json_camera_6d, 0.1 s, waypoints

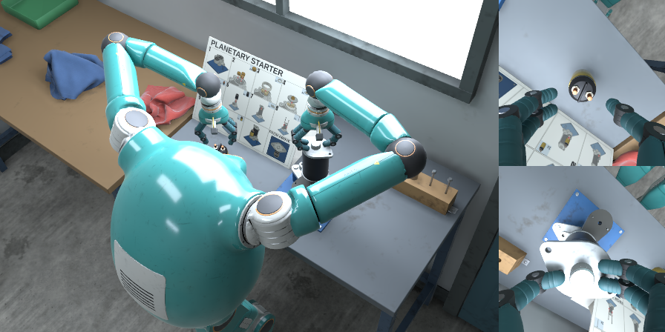R 188 -55 1633, 4 64 77, -100 6 1, 37, tips 0 -28 130, 12 26 131, -12 26 131. L -99 -84 1812, 8 62 78, -100 7 4, 62, tips 0 40 146, 12 -39 147, -12 -39 147. Base. Camera 1465, -8 -63 -78
{"right": {"position": [0.188, -0.055, 1.633], "rotation": [0.044, 0.764, -0.643, -0.998, 0.062, 0.005], "gripper": 0.037, "thumb": [0.000, -0.028, 0.130], "index": [0.012, 0.026, 0.131], "middle": [-0.012, 0.026, 0.131]}, "left": {"position": [-0.099, -0.084, 1.812], "rotation": [0.027, 0.781, -0.624, -0.997, 0.069, 0.043], "gripper": 0.062, "thumb": [0.000, 0.040, 0.146], "index": [0.012, -0.039, 0.147], "middle": [-0.012, -0.039, 0.147]}, "base": [0.000, 0.000, 0.000]}

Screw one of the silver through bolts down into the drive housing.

{"right": {"position": [0.192, -0.068, 1.617], "rotation": [0.044, 0.765, -0.643, -0.998, 0.062, 0.006], "gripper": 0.038, "thumb": [0.000, -0.029, 0.130], "index": [0.012, 0.027, 0.131], "middle": [-0.012, 0.026, 0.131]}, "left": {"position": [-0.099, -0.085, 1.811], "rotation": [0.035, 0.780, -0.625, -0.996, 0.076, 0.038], "gripper": 0.063, "thumb": [0.000, 0.040, 0.146], "index": [0.012, -0.039, 0.147], "middle": [-0.012, -0.040, 0.147]}, "base": [0.000, 0.000, 0.000]}
